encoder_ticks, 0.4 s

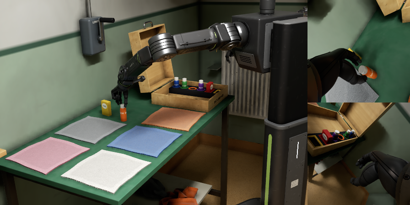R joints 94 66 -109 108 88 -37 -3, 511 -232 983, 0 0 -100, 71 70 0, 37, tips 13 14 105, 20 64 106, 5 65 106, -9 34 55, -18 33 50. L joints 55 93 -85 94 82 -23 12, 433 540 909, 0 0 -100, -100 -8 0, 38, tips 13 -14 104, 20 -65 105, 5 -65 105, -8 -34 56, -18 -32 50. Torso joints 779. Base. Camera -1177 1295 1532, 82 -47 -33, -51 -86 -4
3113,2795,808,3278,3051,1623,2015,37,13,14,105,20,64,106,5,65,106,-9,34,55,-18,33,50,2671,3108,1080,3114,2976,1787,2185,38,13,-14,104,20,-65,105,5,-65,105,-8,-34,56,-18,-32,50,779,0,0,2048

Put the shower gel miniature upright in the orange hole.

3113,2795,808,3279,3051,1623,2015,38,13,14,105,20,64,106,5,64,106,-9,34,55,-18,33,50,2664,3101,1074,3109,2965,1800,2195,39,13,-13,104,20,-65,105,5,-66,105,-8,-34,55,-17,-32,50,779,0,0,2048
